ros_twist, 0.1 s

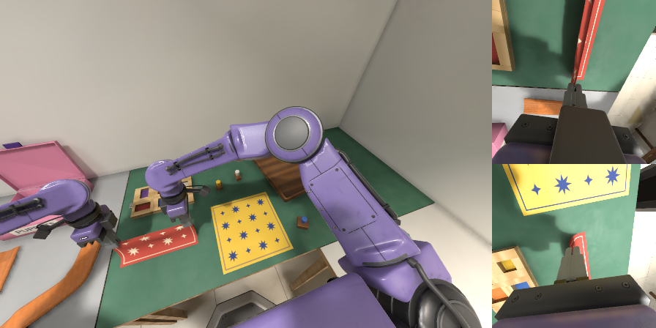R 423 85 85, -17 0 -98, -98 0 17, 2. L 425 307 85, -19 0 -98, -98 1 19, 2. Base. Camera 128 -25 618, 66 -22 -72, -32 -95 0

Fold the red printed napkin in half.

right_twist: {linear: {x: 0.067, y: -0.004, z: -0.078}, angular: {x: 0.00, y: -0.66, z: -0.01}}
right_gripper: {position: 0.005}
left_twist: {linear: {x: 0.066, y: -0.001, z: -0.078}, angular: {x: 0.00, y: -0.68, z: 0.00}}
left_gripper: {position: 0.005}
cmd_vel: {linear: {x: 0.000, y: 0.000}, angular: {z: 0.00}}
